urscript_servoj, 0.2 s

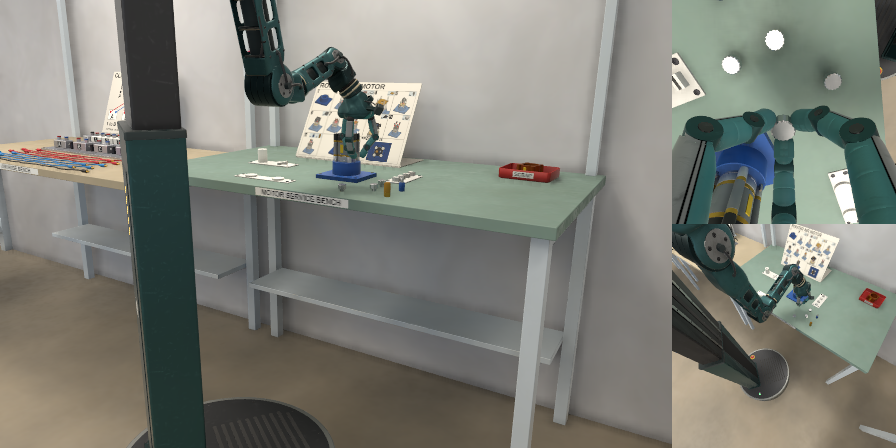R joints -37 8 100 -31 -82 -130, 421 185 945, 0 0 -100, -96 27 0, 16, tips 0 -17 151, 14 8 151, -14 8 151. Torso joints 826. Base. Camera -227 -1204 1166, 38 89 -26, 92 -39 0
servoj([-0.6442, 0.1369, 1.7507, -0.5447, -1.4385, -2.2728])
rq_move(228)
set_thumb([0.000, -0.017, 0.151])
set_index([0.014, 0.008, 0.151])
set_middle([-0.014, 0.008, 0.151])
set_torso([0.826])
set_base([0.000, 0.000, 0.0000])

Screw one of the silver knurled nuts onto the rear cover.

servoj([-0.6373, 0.2070, 1.8795, -0.4278, -1.5189, -2.5487])
rq_move(254)
set_thumb([0.000, -0.007, 0.147])
set_index([0.000, 0.000, 0.143])
set_middle([0.000, 0.001, 0.143])
set_base([0.000, 0.000, 0.0005])
